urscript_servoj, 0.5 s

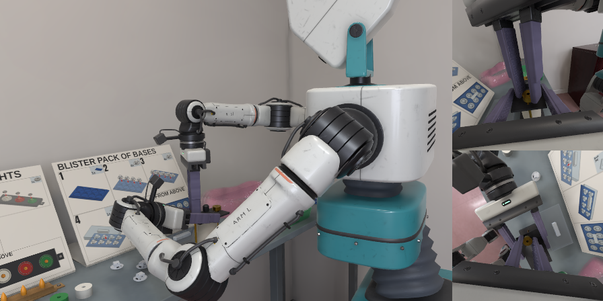R joints 91 0 -84 70 -92 96 -157, 482 52 136, 1 0 -100, 73 -68 0, 24. L joints 39 26 -34 76 -68 79 -78, 479 13 107, -16 -95 -26, -99 17 0, 72. Torso joints 370. Base. Camera -132 840 439, 54 -83 -15, -84 -54 -4
servoj([1.5879, 0.0039, -1.4595, 1.2259, -1.5997, 1.6755, -2.7403]) # right
rq_move(208) # right
servoj([0.6800, 0.4485, -0.5989, 1.3333, -1.1818, 1.3832, -1.3554]) # left
rq_move(112) # left
set_torso([0.370])
set_base([0.000, 0.000, 0.0000])

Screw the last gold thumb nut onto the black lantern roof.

servoj([1.5773, -0.0005, -1.4646, 1.2170, -1.6041, 1.6742, -1.6561]) # right
rq_move(235) # right
servoj([0.6792, 0.4465, -0.5966, 1.3297, -1.1773, 1.3855, -1.3605]) # left
rq_move(132) # left
set_base([0.000, 0.000, 0.0004])
